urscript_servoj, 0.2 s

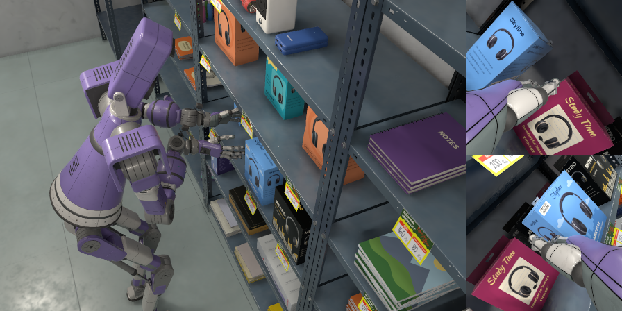R joints 31 -3 -59 100 -71 -76 160, 472 88 124, 89 44 -16, 42 -90 -11, 33, tips 68 88 87, 32 131 108, 5 141 114, -21 132 109. L joints 32 43 -31 111 -15 -21 149, 550 135 129, 54 -83 -13, -82 -56 14, 33, tips 69 -88 86, 32 -131 108, 6 -140 114, -21 -132 109. Torso joints 434. Base. Camera -59 -1254 1467, 27 65 -71, 92 -38 0
servoj([0.5445, -0.0606, -1.0330, 1.7497, -1.2324, -1.3201, 2.7861]) # right
rq_move(166) # right
set_thumb([0.068, 0.088, 0.087]) # right
set_index([0.032, 0.131, 0.108]) # right
set_middle([0.005, 0.141, 0.114]) # right
set_ring([-0.021, 0.132, 0.109]) # right
servoj([0.5544, 0.7542, -0.5444, 1.9354, -0.2678, -0.3620, 2.5970]) # left
rq_move(167) # left
set_thumb([0.069, -0.088, 0.086]) # left
set_index([0.032, -0.131, 0.108]) # left
set_middle([0.006, -0.140, 0.114]) # left
set_ring([-0.021, -0.132, 0.109]) # left
set_torso([0.434])
set_base([0.000, 0.000, 0.0000])

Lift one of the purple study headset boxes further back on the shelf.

servoj([0.7111, -0.0646, -1.0714, 1.6299, -1.1262, -1.3912, 2.8421]) # right
rq_move(167) # right
set_thumb([0.069, 0.087, 0.087]) # right
set_index([0.032, 0.131, 0.109]) # right
set_middle([0.005, 0.140, 0.115]) # right
servoj([0.6108, 0.7692, -0.5640, 1.8758, -0.2346, -0.3184, 2.6001]) # left
